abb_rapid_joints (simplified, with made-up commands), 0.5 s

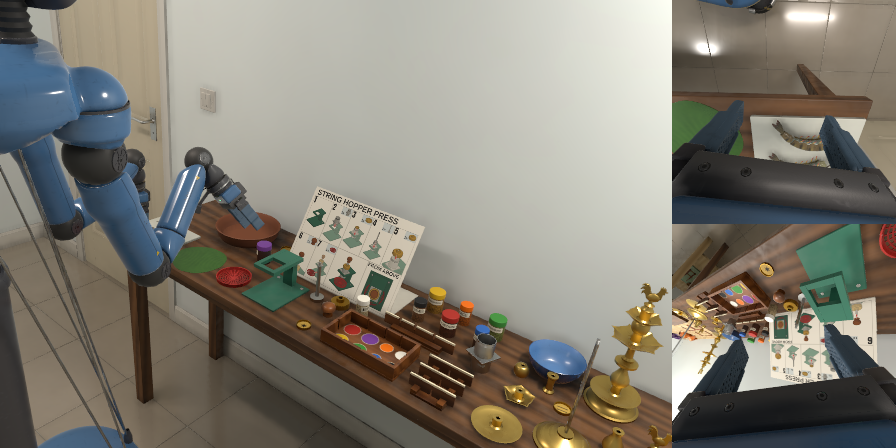R joints -32 20 112 -43 -113 16, 539 -94 278, 47 -45 -76, 25 89 -38, 94. L joints 27 8 106 0 -114 -27, 427 394 106, 0 0 -100, 0 100 0, 94. Torso joints 706. Base. Camera -309 -1244 965, 65 63 -43, 72 -68 9
T_ROB_R: MoveAbsJ [-32.1,20.0,112.3,-43.3,-113.2,16.0], v10, fine, tool0;
T_ROB_R: g_MoveTo 94.0;
T_ROB_L: MoveAbsJ [27.2,7.6,106.2,0.0,-113.8,-27.2], v10, fine, tool0;
T_ROB_L: g_MoveTo 94.0;
Set_torso [705.5];
Set_base [0.0,0.0,0.0];

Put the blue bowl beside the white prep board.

T_ROB_R: MoveAbsJ [-32.3,19.8,113.7,-46.6,-112.4,14.5], v40, fine, tool0;
